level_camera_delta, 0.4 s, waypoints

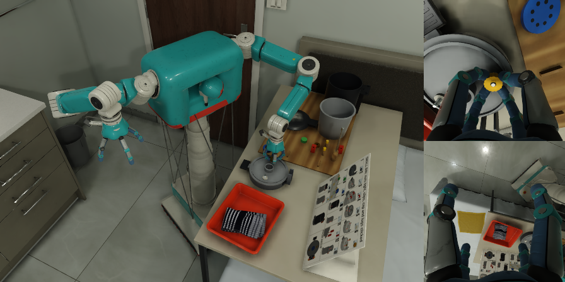R -326 790 788, 0 100 0, 81 0 59, 126, tips 0 -73 123, 72 0 123, 0 72 123, -72 0 123. L 249 1181 1088, 0 100 0, 9 0 100, 21, tips 0 17 122, 20 0 124, 0 -17 123, -15 0 122. Base. Camera 1239, -2 70 72, 100 3 0

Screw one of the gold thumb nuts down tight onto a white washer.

R500500501500500500500i500500500r500500500 L498501500500534500486t500486492i475500486m500522488r518500490 B500500500
